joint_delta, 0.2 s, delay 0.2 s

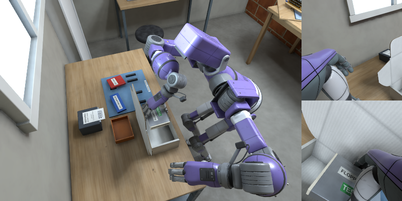R joints 143 3 -85 106 -108 95 -85, 448 135 120, 1 0 -100, 99 12 1, 96, tips 15 -12 123, 21 105 124, 4 102 125, -12 103 121. L joints 143 88 -58 79 112 -92 -1, 429 480 298, 19 -40 -90, -96 11 -26, 66, tips 15 -7 125, 21 -87 125, 4 -87 125, -12 -88 122. Torso joints 284. Base. Camera 569 674 938, -11 -61 -79, -98 20 -2

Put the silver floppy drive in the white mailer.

R465436429462447451546490t499538504i499480504m501487500r500494501 L500500500500501500500500t500500499i500500500m500500500r500499500
